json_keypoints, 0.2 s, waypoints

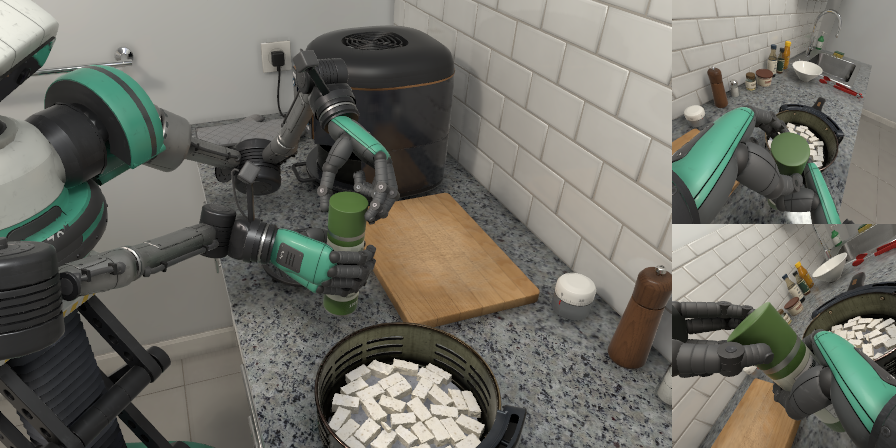R 498 234 169, 50 82 -28, 85 -52 -1, 8, tips 15 34 120, 20 57 121, 4 56 121, -12 58 118, -27 73 109. L 483 210 251, 6 -70 -71, -100 -7 -1, 53, tips 15 -13 124, 24 -82 125, 6 -80 125, -10 -40 66, -22 -39 59. Camera 777 -385 673, -39 73 -56, 89 46 -1
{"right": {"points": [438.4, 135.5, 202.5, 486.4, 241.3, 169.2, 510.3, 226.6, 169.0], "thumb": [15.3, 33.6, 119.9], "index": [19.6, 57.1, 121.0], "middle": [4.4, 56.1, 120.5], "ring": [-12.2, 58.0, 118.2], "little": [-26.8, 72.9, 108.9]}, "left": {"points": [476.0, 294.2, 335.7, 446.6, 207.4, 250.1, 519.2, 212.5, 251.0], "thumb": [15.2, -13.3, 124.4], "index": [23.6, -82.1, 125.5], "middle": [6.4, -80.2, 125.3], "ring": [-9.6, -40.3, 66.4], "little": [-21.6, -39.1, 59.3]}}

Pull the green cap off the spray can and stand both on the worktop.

{"right": {"points": [438.8, 135.5, 203.5, 490.0, 239.1, 169.7, 507.0, 228.7, 169.5], "thumb": [20.8, 64.2, 106.3], "index": [19.7, 44.0, 117.1], "middle": [4.4, 56.2, 120.6], "ring": [-11.9, 53.6, 116.2], "little": [-26.9, 71.5, 108.9]}, "left": {"points": [475.5, 293.9, 335.8, 458.0, 208.0, 250.3, 506.8, 211.4, 250.9], "thumb": [16.2, -33.8, 121.4], "index": [22.6, -69.6, 124.5], "middle": [6.4, -68.7, 123.3], "ring": [-9.6, -40.3, 64.4], "little": [-20.6, -39.1, 58.3]}}
